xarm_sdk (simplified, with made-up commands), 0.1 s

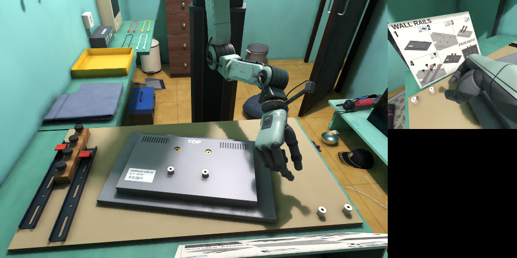R 644 307 101, 35 56 -75, 84 -54 0, 14, tips 20 33 149, 21 80 150, 8 52 89, -14 48 80. Base. Camera 1128 142 595, -76 -16 -62, -20 98 -1
arm.set_servo_cartesian([644.0, 307.3, 101.4, -179.8, -41.2, 57.3])
arm.set_gripper_position(103)
arm.move_thumb(19.5, 32.8, 148.6)
arm.move_index(20.5, 79.6, 150.1)
arm.move_middle(7.7, 52.2, 89.5)
arm.move_ring(-13.8, 48.0, 80.0)
base.move(0.0, 0.0, 0.0)

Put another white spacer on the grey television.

arm.set_servo_cartesian([648.3, 312.3, 96.4, -179.8, -41.3, 57.3])
arm.set_gripper_position(104)
arm.move_thumb(19.7, 32.3, 148.7)
arm.move_index(20.1, 78.4, 150.0)
arm.move_middle(7.4, 52.6, 89.2)
arm.move_ring(-13.8, 48.0, 79.2)
base.move(0.1, 0.0, 0.0)
